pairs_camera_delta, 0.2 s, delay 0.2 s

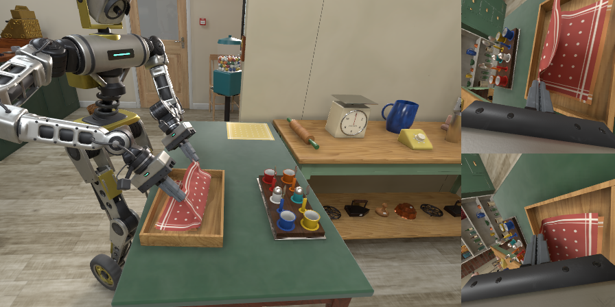R -138 115 678, 65 69 31, -76 55 35, 1. L -126 19 876, 58 81 -4, -76 56 34, 2. Base. Camera 543, 4 -89 -46

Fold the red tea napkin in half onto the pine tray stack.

R: position x=-25 y=+16 z=+8 rotation rx=+0.4 ry=-1.1 rz=+3.6 grip=-1 | L: position x=-22 y=+15 z=+7 rotation rx=+0.0 ry=-0.9 rz=+3.4 grip=-1
